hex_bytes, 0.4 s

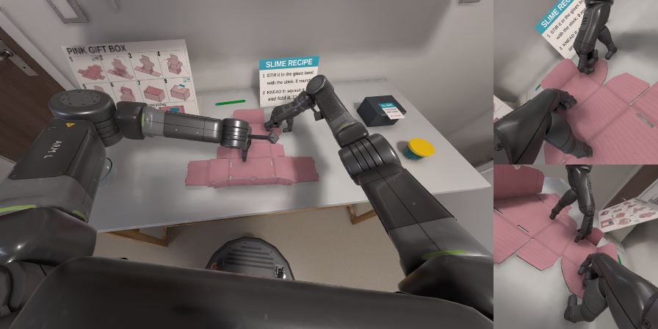R 126 527 490, -8 100 -1, -100 -8 -3, 26, tips 16 18 106, 16 76 107, 6 44 74, -10 40 66, -21 39 60. L -7 509 393, 0 100 2, -11 2 -99, 87, tips 15 5 124, 21 -98 126, 3 -95 125, -12 -98 121, -28 -98 106. Base. Head 6 54. Camera 1325, -1 85 53, 100 1 0

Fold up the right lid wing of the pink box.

80C8B3817800800800BB08008008008008008008008008008008008008008008008037FB8437ED7F77FC1B88008008008008008008107EB808800800800800800800800800800800800
